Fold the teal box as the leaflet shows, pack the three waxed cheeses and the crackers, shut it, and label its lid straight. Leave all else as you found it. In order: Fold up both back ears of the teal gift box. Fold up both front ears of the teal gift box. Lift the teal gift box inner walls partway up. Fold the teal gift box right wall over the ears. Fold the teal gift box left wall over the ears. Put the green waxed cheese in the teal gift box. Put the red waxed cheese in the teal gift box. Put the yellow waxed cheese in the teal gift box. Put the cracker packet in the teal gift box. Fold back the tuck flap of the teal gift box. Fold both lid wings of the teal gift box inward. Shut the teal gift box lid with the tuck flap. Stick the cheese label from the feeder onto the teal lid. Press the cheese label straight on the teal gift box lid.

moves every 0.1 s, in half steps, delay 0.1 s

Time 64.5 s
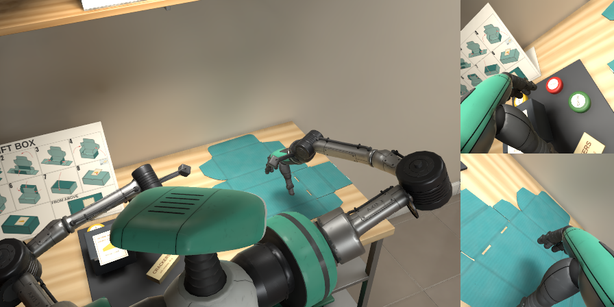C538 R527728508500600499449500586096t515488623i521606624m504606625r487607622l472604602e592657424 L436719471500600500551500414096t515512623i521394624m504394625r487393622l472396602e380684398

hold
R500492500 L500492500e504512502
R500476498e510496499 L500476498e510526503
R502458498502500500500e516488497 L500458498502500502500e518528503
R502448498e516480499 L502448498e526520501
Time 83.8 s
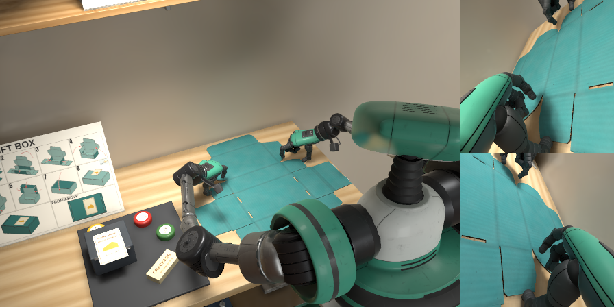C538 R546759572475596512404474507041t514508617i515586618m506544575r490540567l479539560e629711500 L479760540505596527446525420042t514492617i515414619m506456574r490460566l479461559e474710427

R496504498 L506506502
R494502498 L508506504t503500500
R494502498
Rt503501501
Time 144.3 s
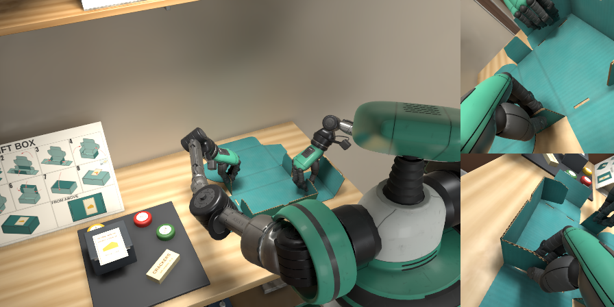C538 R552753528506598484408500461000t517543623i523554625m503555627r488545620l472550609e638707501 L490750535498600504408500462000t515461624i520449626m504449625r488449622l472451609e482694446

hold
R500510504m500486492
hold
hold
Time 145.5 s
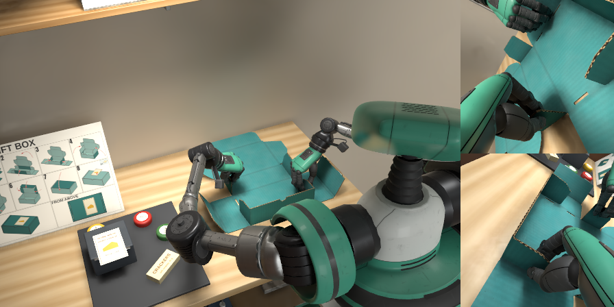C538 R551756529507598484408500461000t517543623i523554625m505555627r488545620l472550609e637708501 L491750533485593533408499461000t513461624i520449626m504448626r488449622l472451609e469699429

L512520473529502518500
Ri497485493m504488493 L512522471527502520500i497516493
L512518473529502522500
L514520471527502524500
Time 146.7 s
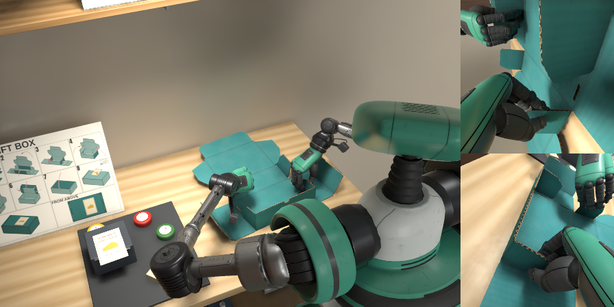C538 R552756529507598484408500461000t516542624i519554625m501554626r488545620l472550609e637708501 L493751526464568564409489460000t514461624i527450626m504448626r488447623l472451609e462703409

L518536463
L516546465498500502500t510473488i495514494
L514550469500502498500i501514494m501507496
L512554473502502496500t509472488i503516493r501507497
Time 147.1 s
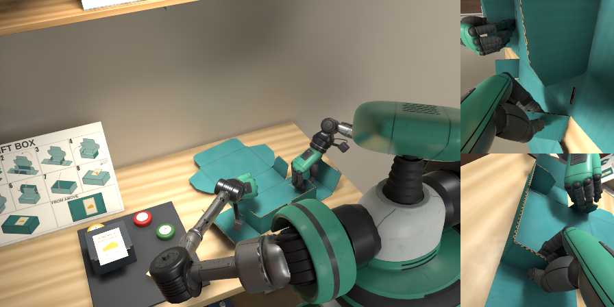C538 R552756529507598484408500461000t516542624i519553624m501554626r488545620l472550609e637708501 L496754521461567563409485460000t508463624i517450625m503449625r487446624l472451609e461703406

L507548480504502494500t511472489
L507540486504502494500i502511496r502513494
L505532488506502494500t519474491i501508497r502518492
L505530488506502494500t521474491i500505498
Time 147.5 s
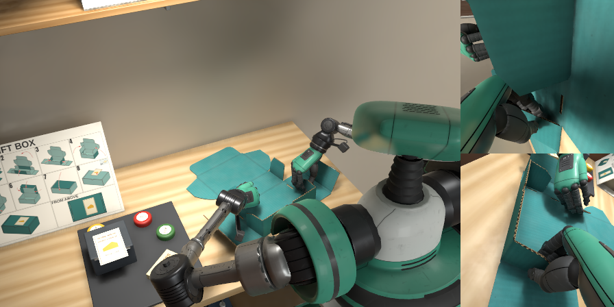C538 R552756529507598484408500461000t516542624i519553624m501554626r488545620l472550609e637708501 L497759519462565566409488460000t499461622i521457623m503448625r486438626l472451609e462706403

L505528488502502494500t518474491i499506496r502516494
hold
Li499504498r504516494
Li499502500
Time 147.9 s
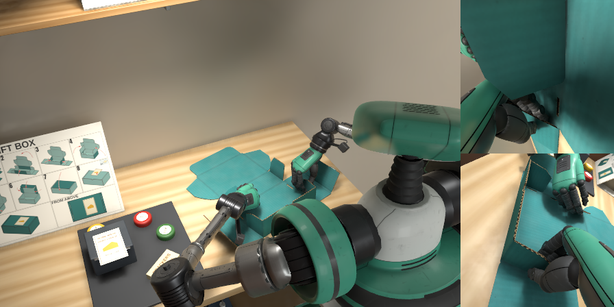C538 R552756529507598484408500461000t516542624i519553624m501554626r488545620l472550609e637708501 L497760519463563569409490460000t497461621i521461620m503450625r484437626l472451609e462707401

hold
Rt502528486i501486494 L503524490
L503524490502502498500
L503526488504502500500
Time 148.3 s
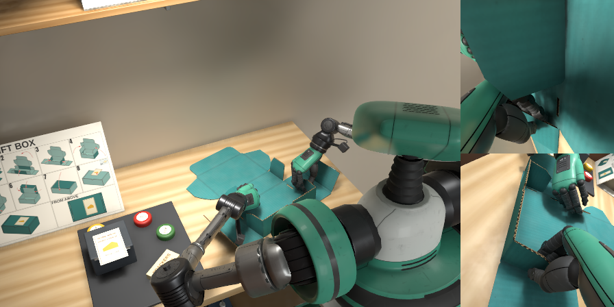C538 R552756529507598484408500461000t516542624i521553625m501554626r488545620l472550609e637708501 L497760519463562569409490460000t496461621i520461621m503450625r486438626l472451609e462707401

Ri498488495
L503524490498502498500
hold
hold
Ri500487494m504485491 L503524490502502500500
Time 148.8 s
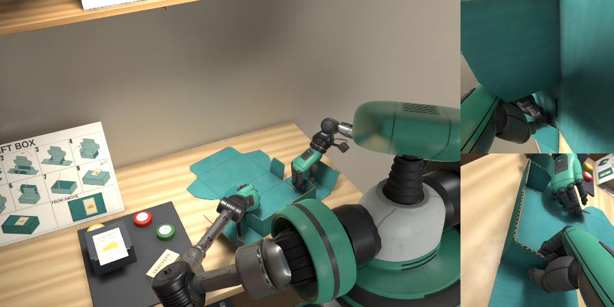C538 R552756529507598484408500461000t516542624i520554625m501554626r488545620l472550609e637708501 L497760519462559571409490460000t496462621i520461621m503450625r486438626l472451609e463708400

L503526490506502500500
hold
L503524490
Ri498488495
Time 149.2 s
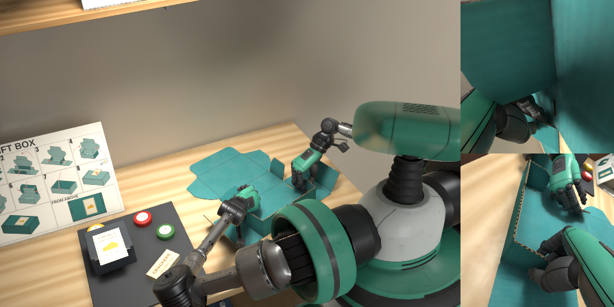C538 R552756529507598484408500461000t516542624i521553625m501554626r488545620l472550609e637708501 L497760519462556573409491459000t496462621i520461621m504451624r486438626l472451609e463710399

hold
L503524490498502498500
L503524490502502500500
L503524490506502502500
L503524490
hold
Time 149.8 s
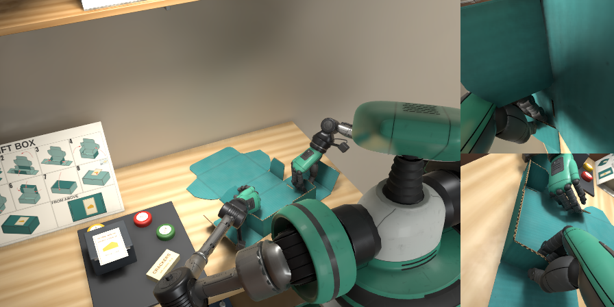C538 R552756529507598484408500461000t516542624i520554625m501554626r488545620l472550609e637708501 L497760519461553575409491459000t496462621i520462621m504451624r487440626l472451609e464711398

hold
L503516490t511486498m501502499r501507498
L503510490t500499500i500499500m500499500r499500500
L502504492t500501500r500499500l500499500
L502496494498500498500t502501500i500498501m499498500r500498500l500498500
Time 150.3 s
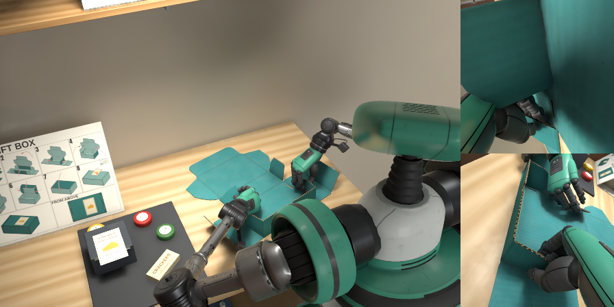C538 R552756529507598484408500461000t516542624i520553625m501554626r488545620l472550609e637708501 L498760518461553575409490459000t494464621i520462621m504450624r486439626l472451609e464711397

L500490500496490494500t503501500i501497501m500497500r501498499l500497500
L496484504491480489500t502501500i501497501m500497500r501497499l500496500
L494482506487472487500t509507502i502483504m500491501r501494499l500490500
Rm504484491 L492480508485470487500t512512502i502479504m500488501r500493498l500486500
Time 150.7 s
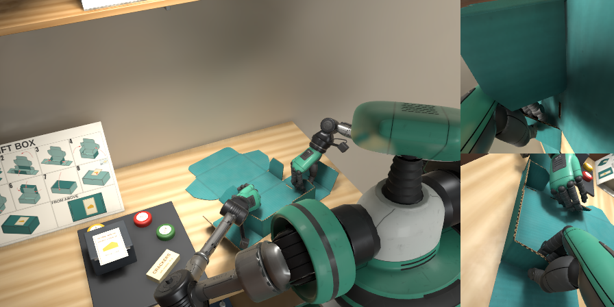C538 R551756529507598484408500461000t516542624i520554625m501554626r488545620l472550609e637708501 L497758518457559569413493452000t496466622i521458622m503447624r487436625l473447609e465712397

L490480505483474485500t515511501i500485502m500489500r500496498l500490500
L484478501481480481500t515507500i499489500m500494500r500500498l500492500
Rt501527487m501482489 L480476495479488477500t508500501i499494500r500502499
L476476493475494475500t502498501
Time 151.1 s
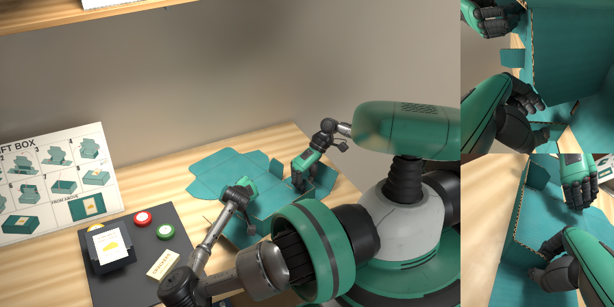C538 R551756529506598484408500461000t516542624i520554625m505554626r488545620l472550609e637708501 L495754518455572553421496438027t515478623i522437625m503435625r487432622l472433609e466713400

L476476495474498472500t499497500m501499500
Rt502528487m502484490 L480480497472500472500t499496500i500499500
L482484497471500474500t500496500
L486486499471500476500
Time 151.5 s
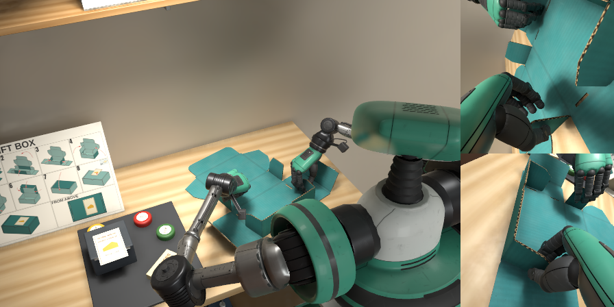C538 R551756529506598484408500461000t516542624i520554625m505554626r488545620l472550609e637708501 L491750516469587538422500438025t515474624i521434625m504434625r487433622l472432609e463707403

Rm500482489 L488488501471500476500e502484536
L490492501469500476500
L492496504469500476500
L494502504471500478500
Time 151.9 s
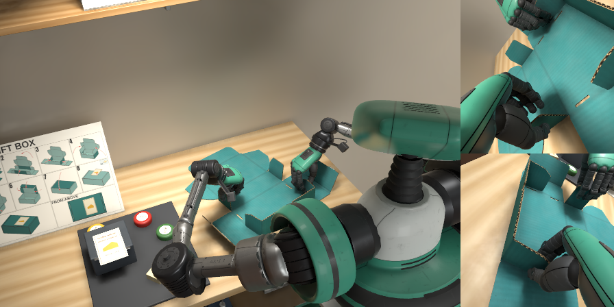C538 R551756529507598484408500461000t516542624i520554625m504554625r488545620l472550609e637708501 L489749515485597519422500438023t515472624i521434625m504434625r487433622l472432609e463704410

Rm502483490 L496502504483500487500
L498500502492500496500
hold
Rt503528486m503485491
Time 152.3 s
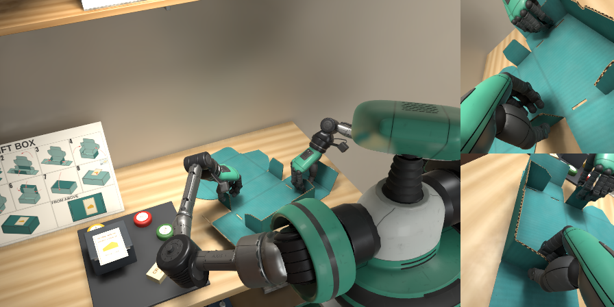C538 R551756529507598484408500461000t515542624i520554625m502554625r488545620l472550609e637708501 L489749515493599508421500438023t515472624i521434625m504434625r487433622l472432609e465704415

hold
Lt500498500i500502500m500502500r500504499l500503500
Rm501483489 L498500500t500496500i500504500m500504500r500506499l500505500
L496500498500498500500i500504500m500504500r500506500l500505500
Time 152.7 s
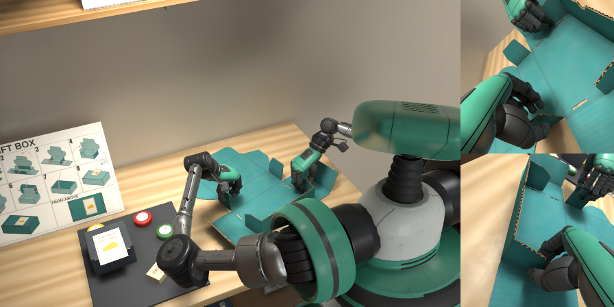C538 R551756529507598484408500461000t516542624i520554625m505554626r488545620l472550609e637708501 L489749515493599508421499438021t515471624i521435625m504435625r487435622l472433609e465704416

Lt500496500i500504500m500504500r500505500l500505500
Rm502484491 L498500500i500504500m500504500r500505500l500505500
Lt499497500i500504500m500504500r500505500l500506500
Lt499497500i500505500m500504500r500505500l500506500
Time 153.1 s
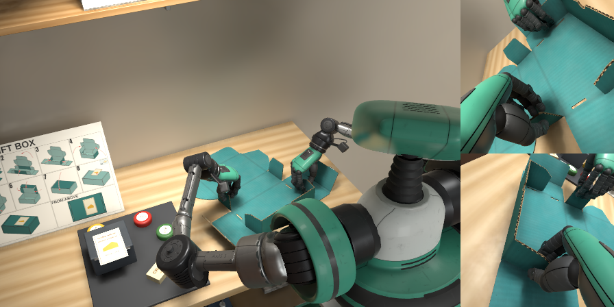C538 R551756529507598484408500461000t516542624i520554625m503554625r488545620l472550609e637708501 L488749515493599508422499437011t516467624i521441625m504440625r487442622l472440609e464704415

Lt500496500i500505500m500504500r500505500l500506500
Lt500496500i500505500m500505500r500504500
Lt500496500i500505500m500505500r500503500
Lt500501500m500505500r500501500
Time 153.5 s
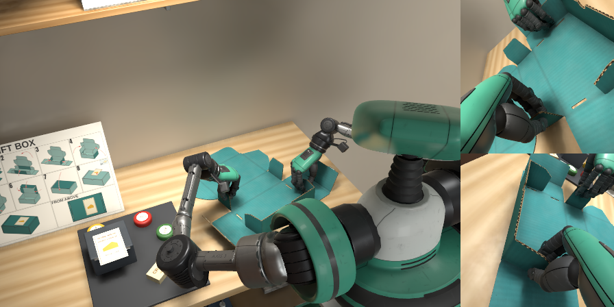C538 R551756529507598484408500461000t516542624i520554625m503554625r488545620l472550609e637708501 L488749515493599508422499437002t515463624i521446626m504446625r487448622l472447609e464704415

Lt501489497i499505498m500501499r501502499l501502500
Lt503477490i499510495m500503497r501504498
Lt504468484i498514492m500505496
Lt504471485i498515492m500506496
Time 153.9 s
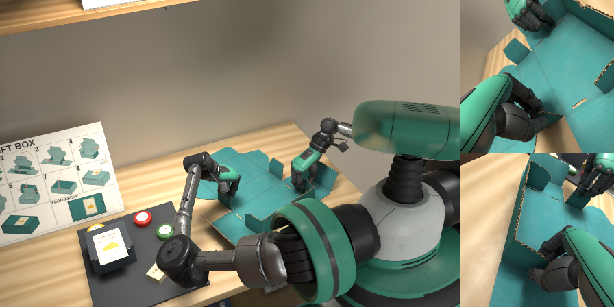C538 R551756529507598484408500461000t516542624i520554625m503554625r488545620l472550609e637708501 L488749515493599508422499438000t515461624i521448625m504447624r488448622l473449609e464704415

Lt504471486i500517492m500508496r501505498l500502499
Rt504527487m502485492
L500500502m501507497
Rm501484491 L499500512500504500500i499516493
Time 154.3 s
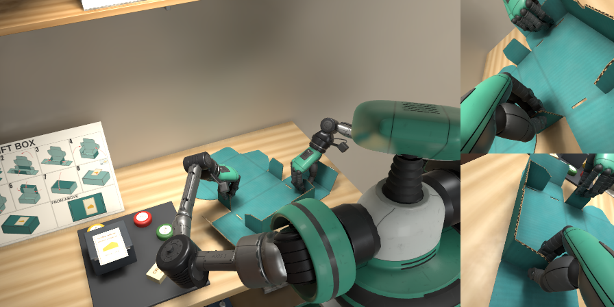C538 R551756529506598484408500461000t516542624i520554625m505554626r488545620l472550609e637708501 L488749515493599508422499438000t516460624i521448625m503448624r488448622l472450609e464704415

Rm499483489 L499500520500508500500
L499502526500510500500
L498502528500510500500
Rm500485491 L500502528500510500500
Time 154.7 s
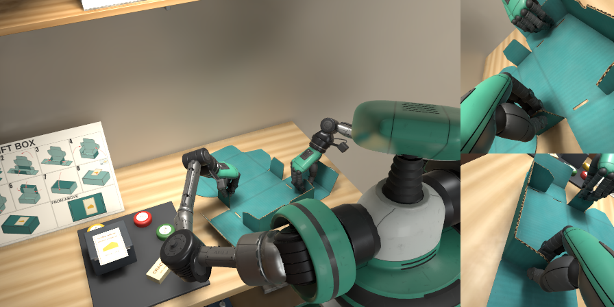C538 R551756529506598484408500461000t517542624i520554625m505553625r488545620l472550609e637708501 L488749519494599508418499443000t516460624i521449625m504448624r488448622l472450609e466704419

L500502528500510500500
L500502528500510500500
L500502530502510500500
Rm501487492 L502502528502510500500t502471486r500506497l502500500
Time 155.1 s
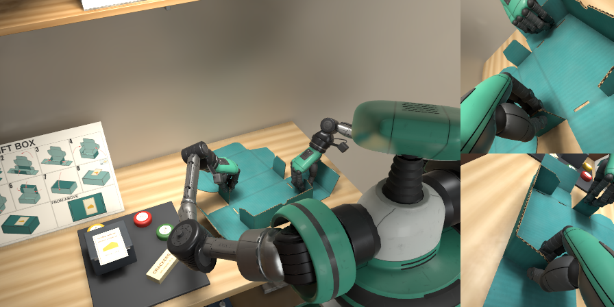C538 R551756529506598484408500461000t517542624i520554625m504553625r488545620l472550609e637708501 L489749524494599509414499449000t516460624i521449625m504448624r488448622l472450609e470704427

L502502528500510500500
Rt502527487i500486494m501488493 L504500528500510500500
Rm502489495 L504500528500510500500
Rm503492496 L504500528500510500500
